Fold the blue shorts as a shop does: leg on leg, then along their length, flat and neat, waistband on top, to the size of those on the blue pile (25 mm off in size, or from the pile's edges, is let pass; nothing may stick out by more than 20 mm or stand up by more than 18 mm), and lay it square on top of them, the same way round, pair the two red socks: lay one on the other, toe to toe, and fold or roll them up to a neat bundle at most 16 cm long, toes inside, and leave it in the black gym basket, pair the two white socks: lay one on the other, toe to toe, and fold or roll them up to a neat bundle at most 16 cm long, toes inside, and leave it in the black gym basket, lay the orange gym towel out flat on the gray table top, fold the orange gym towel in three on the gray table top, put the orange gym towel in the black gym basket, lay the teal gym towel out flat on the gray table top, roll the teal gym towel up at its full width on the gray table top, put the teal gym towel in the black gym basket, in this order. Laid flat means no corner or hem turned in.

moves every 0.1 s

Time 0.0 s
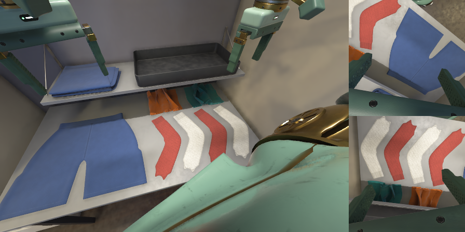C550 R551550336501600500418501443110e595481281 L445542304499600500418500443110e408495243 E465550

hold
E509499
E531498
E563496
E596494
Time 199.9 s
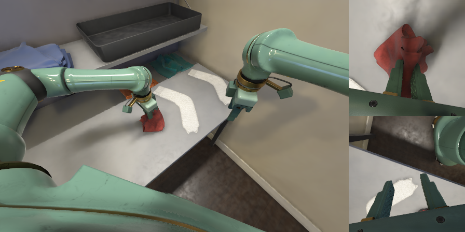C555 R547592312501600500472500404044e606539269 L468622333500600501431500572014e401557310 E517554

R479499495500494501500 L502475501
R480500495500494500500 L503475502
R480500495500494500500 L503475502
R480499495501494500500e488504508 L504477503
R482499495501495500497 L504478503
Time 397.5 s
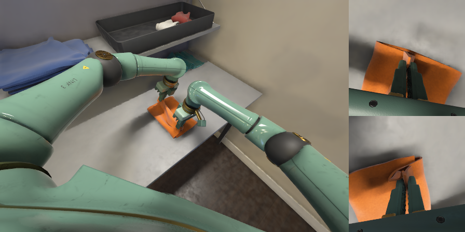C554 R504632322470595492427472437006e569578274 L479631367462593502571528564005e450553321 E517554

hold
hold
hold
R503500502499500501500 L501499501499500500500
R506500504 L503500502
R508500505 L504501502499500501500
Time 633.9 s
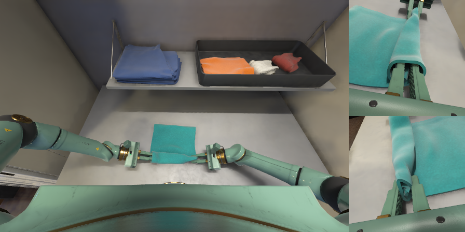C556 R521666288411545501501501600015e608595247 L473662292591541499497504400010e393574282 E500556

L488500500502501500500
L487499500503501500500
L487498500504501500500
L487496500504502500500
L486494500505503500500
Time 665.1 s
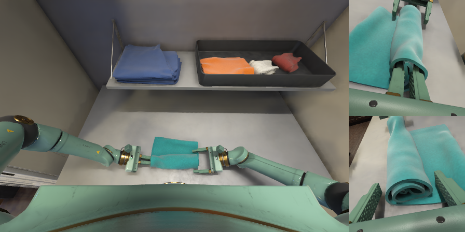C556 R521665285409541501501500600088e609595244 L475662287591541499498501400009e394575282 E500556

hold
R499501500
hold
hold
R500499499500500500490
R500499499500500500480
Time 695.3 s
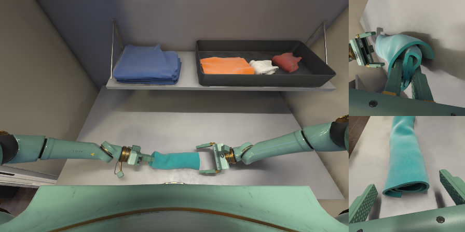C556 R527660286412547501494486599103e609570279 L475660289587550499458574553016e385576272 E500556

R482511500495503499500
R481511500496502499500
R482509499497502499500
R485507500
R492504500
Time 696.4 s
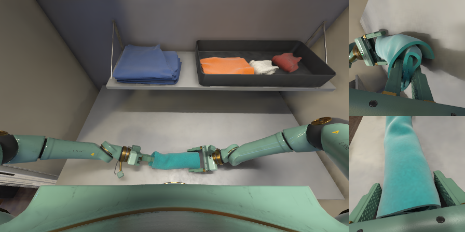C556 R517666286413549501497494600080e602577281 L475660289587550499458574553016e385576272 E500556

R501499501500500500490
R500499501500500500490
R500500501500500500497
R500500501
hold
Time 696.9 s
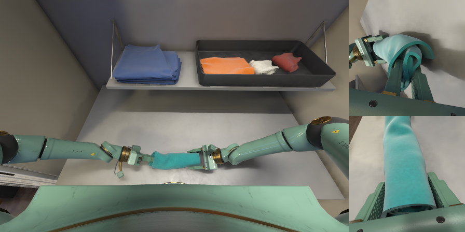C556 R517665287413549501497494600067e601576281 L475660289587550499458574553016e385576272 E500556

hold
R500500500500500500490
hold
R500500500500500500497
hold
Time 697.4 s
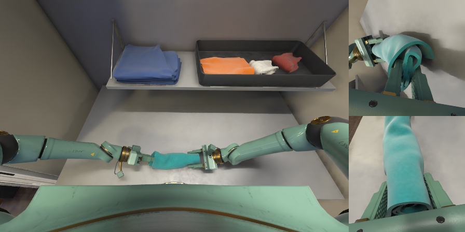C556 R517665287413549501497494600055e601576282 L475660289587550499458574553016e385576272 E500556

R500500500500500500490
hold
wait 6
L500500500500500500510
hold
hold
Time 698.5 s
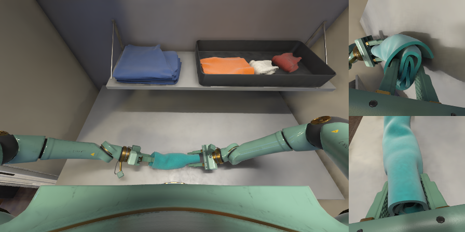C556 R517665287413549501497494600045e601576282 L475660289587550500458573553026e385576272 E500556

L500499500499500500497
hold
hold
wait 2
L499500500
L495500500
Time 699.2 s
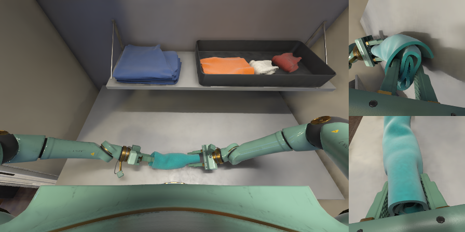C556 R517665287413549501497494600045e601576282 L475660289587550499458574553024e385576272 E500556

L491499499
L489498500
L487497500
L486497500
R501500500 L485496500499499500500
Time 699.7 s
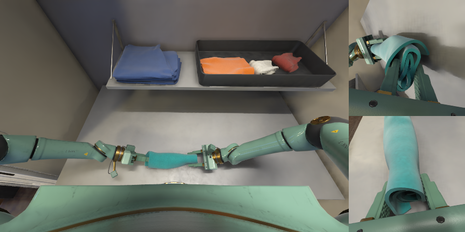C556 R517666287413549501497494600045e601576282 L468659289587550499458574552024e382574270 E500556

L484494500497498500500
L483492500493496500500
L482490500490495500500
L481488500488493500500
L481486499486492500500
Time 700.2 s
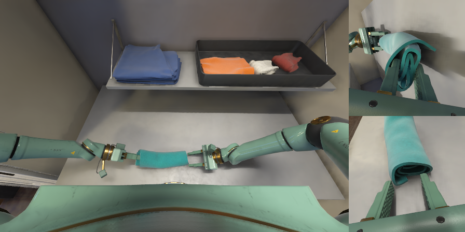C556 R517666287413549501497494600045e601576282 L458653289587550500453581534023e377567268 E500556

L486489499488494500500
L493495500494497500500
hold
hold
hold
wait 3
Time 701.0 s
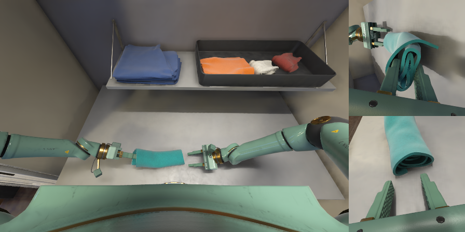C556 R517666287413549501497494600045e601576282 L455651289587550499452584526024e375563268 E500556

L500501500501501500500
L500504501503502500500
L500506501505503500500
L500507501505503500500
L500508501506503500500
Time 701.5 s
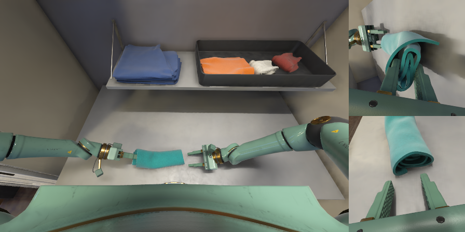C556 R517666287413549501497494600045e601576282 L455654290587550499453581534023e376565268 E500556

L500508499506503500500
L501508496506504500500
L502508493507504500500
L502508491506503500500
L502507491505503500500
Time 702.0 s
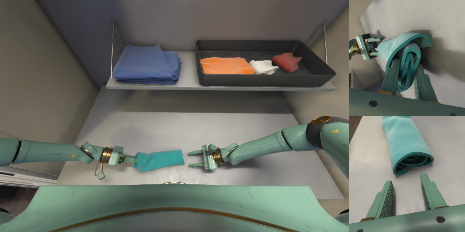C556 R517666287413549501497494600045e601576282 L456659287587550499456577546023e377569266 E500556

L502505491504503501500
L502503492503502502500
L502502495
L501501498501500500500
L500500499
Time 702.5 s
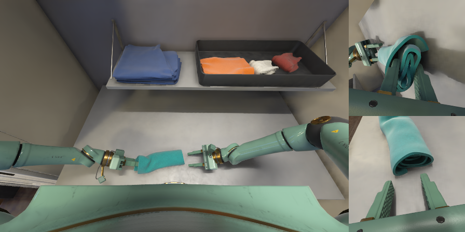C556 R517666287413549501497494600045e601576282 L457661284586551499456574551023e377571265 E500556

hold
R500499500500500500509
R499499501500499500500
R499499502500497500513
R499499503501496500500
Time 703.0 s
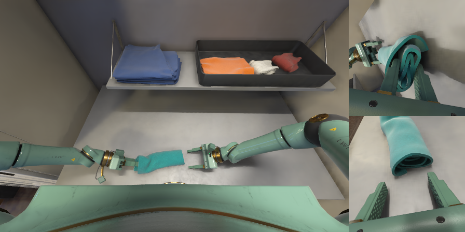C556 R517665288413549498494494600067e600576283 L457660284586551499456574551023e377571265 E500556

R498499503501495501515
R498499503500494500500
R497499504500494500517
R497499504501494500500
R496499504501494500500
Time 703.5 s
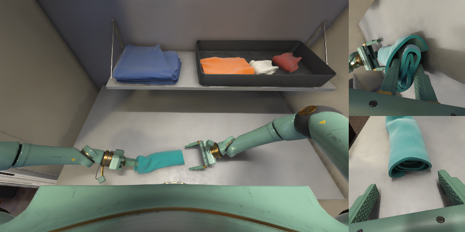C556 R515665290413549489483492598099e594573288 L457660284586551499456574551023e377571265 E500556

R493499504
R489500502500499500500
R486500501500499500500
R484499500
R484499499
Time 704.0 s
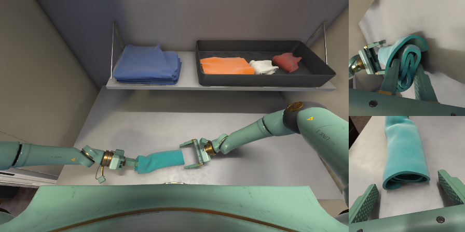C556 R508665291414549487481492598099e588573292 L457660284586551499456574551023e377571265 E500556

R485500498
R487500498
R487499498
R488500498
R490500498
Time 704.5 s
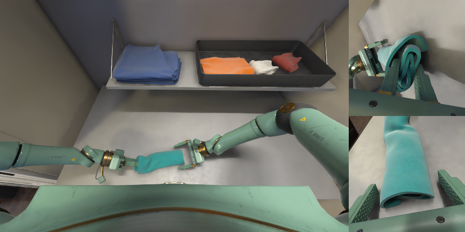C556 R501665290414549487481492598099e584575293 L457660284586551499456574551023e377571265 E500556

R491500498
R493500498
R496500499
hold
hold
hold
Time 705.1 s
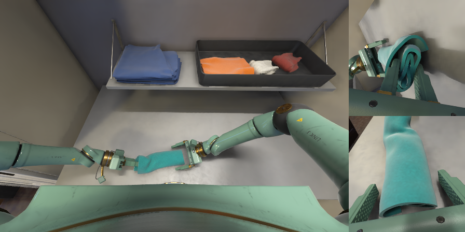C556 R499665290414549487481492598099e582576293 L457660284586551499456574551023e377571265 E500556

R501499500500500500487
R501499500500501500473
hold
hold
hold
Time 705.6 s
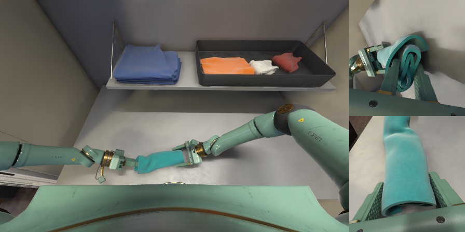C556 R499665290413549488482492598072e583576292 L457660284586551499456574551023e377571265 E500556

R500500499500500500490
R500500499500500500490
R500500500500500500494
hold
hold
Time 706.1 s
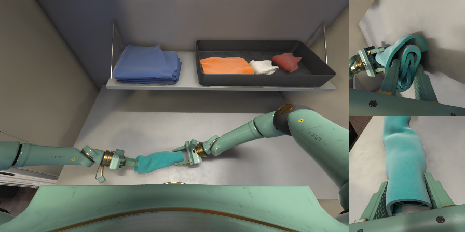C556 R499665290413549488482493598056e583576292 L457660284586551499456574551023e377571265 E500556

hold
R500500500500500500490
hold
R500500499500500500497
hold
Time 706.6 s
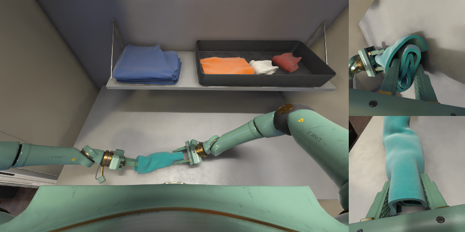C556 R499665290413548488482493598045e583576292 L457660284586551499456574551023e377571265 E500556

hold
R500500499500499500490
hold
R500501500500500500495
hold
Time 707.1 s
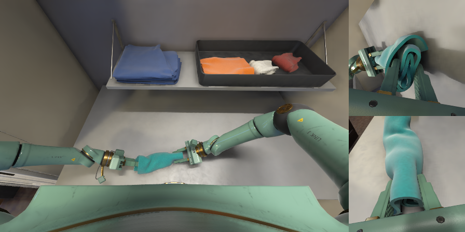C556 R499665290413548487481492598035e582576293 L457660284586551499456574551023e377571265 E500556

hold
R501501500500500500490
R501501500500500500490
R500501500500500499490
R500501500500500499490
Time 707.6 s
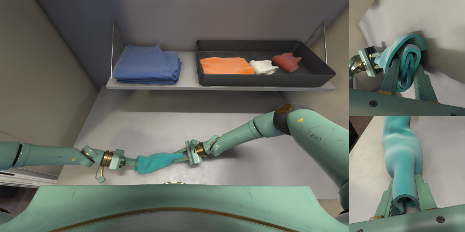C556 R499665290413548487481493598028e582576293 L457660284586551499456574551023e377571265 E500556

hold
hold
R500500500501500500492
hold
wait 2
L500499500500500500513
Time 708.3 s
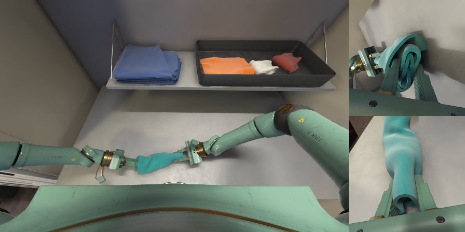C556 R499665290413548488482492598027e583576292 L457660284586551499456574551023e377571265 E500556

hold
hold
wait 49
L498500500
L494500500
L491500499
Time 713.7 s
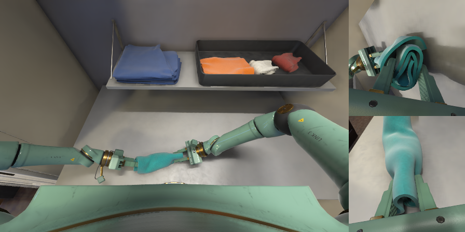C556 R499665290413548488482492598027e583576292 L456660284586551499456574551037e376570265 E500556

L489499499
L487499499
L487498500
L487496500499499500500
L486494499496498500500
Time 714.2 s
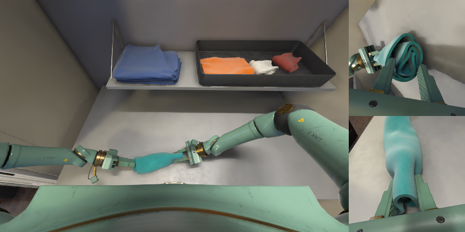C556 R499665290413548488482492598027e583576292 L449659284586551499456574550036e374568263 E500556

L486492499493496500500
L486488500490494500500
L488485499488493500500
L489482499486492500500
L493485499488494500500
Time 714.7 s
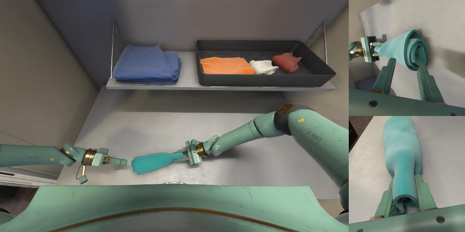C556 R499665290413548488482492598027e583576292 L441652283586552499451582528036e370560260 E500556

L497493500
L499498500499499500500
hold
hold
R499501499501499499513
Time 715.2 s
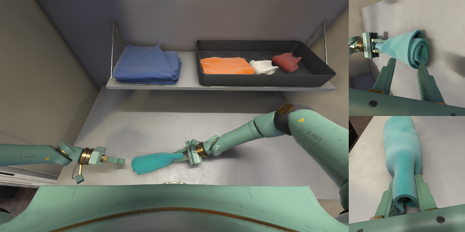C556 R499665290413548488482492598027e583576293 L440650283586552499450583523036e369558260 E500556

R499502499501498499531
hold
R500499500501500500520
hold
R500499500501499500520
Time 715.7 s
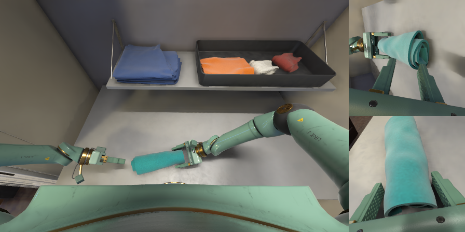C556 R499665289414549487480491598078e582576293 L440650283586552499450583523036e369558260 E500556

R500499500502499500500
R501498500503499501500 L500500500
R504493500503498501500
R508488501504497500500
R513483502505497500500
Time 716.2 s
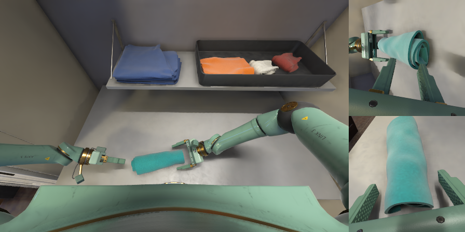C556 R500662290414549487477485596098e585573293 L441650283586552499450583523036e369558260 E500556

R517479502507496500500
R520475502509495499500
R523472503509494499500
R525471504509494499500
R526473504510494499500
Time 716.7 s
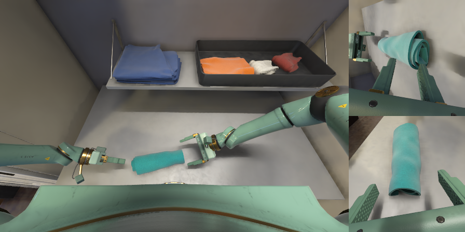C556 R512648292416553488468470590098e598559293 L441650283586551499450584523036e369558260 E500556

R525476503509494499500
R522480503507494499500
R512489502504496500500
hold
R500500500500500500500
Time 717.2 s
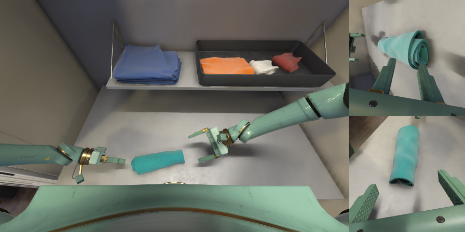C556 R521640293417555487461461583098e604549292 L441650283586552499450584523036e369558260 E500556

hold
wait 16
B500500501
B500498508
B499494522
B498489538
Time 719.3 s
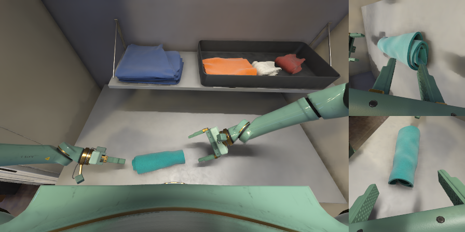C556 R521640293417555488461461584098e604549291 L441650283586551499450584523036e369558260 E500556

B497486551
B496484560
B496482566
B497481569
B497482566
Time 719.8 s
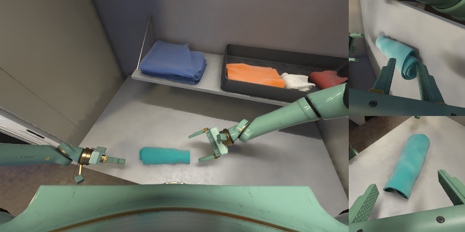C556 R521640293417555488461461584098e604549292 L441650283586552499450583523036e369558260 E500556

B497484559
B497486550
B497489538
B499494522
hold
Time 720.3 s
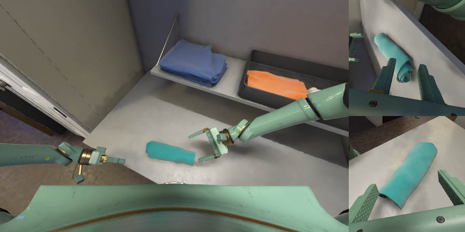C556 R521640293417555488461461583098e604549292 L440650284586552499450583523036e369558260 E500556

hold
hold
hold
hold
hold
